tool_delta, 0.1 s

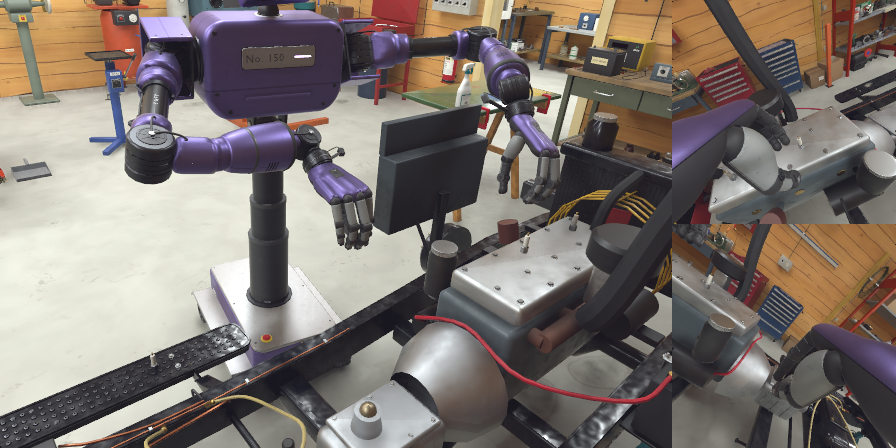R 104 755 1319, 22 94 -25, 58 -33 -74, 7, tips 26 62 218, 37 92 219, 7 99 220, -22 90 212, -48 94 191. L 600 648 1470, -22 95 -21, -62 3 78, 66, tips 26 -36 218, 37 -128 219, 7 -128 219, -22 -129 213, -48 -132 191. Camera 1677, 2 47 88, 100 -5 0

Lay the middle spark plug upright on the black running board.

R461465514502496505493t502518494i500491496m501493497r500500500l500501500 L500500500500500500501t500500500m500501500r500500500l500500500
